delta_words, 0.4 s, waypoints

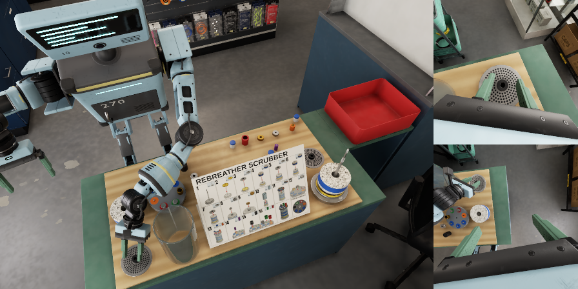R -596 710 452, 12 97 -22, -89 0 -45, 110. L -350 1020 322, -13 77 -63, -98 -1 20, 46. Base. Camera 1084, -4 78 62, 100 5 0

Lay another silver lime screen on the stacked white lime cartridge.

L right 4 down 32 away 3 tipright 1 B500500500
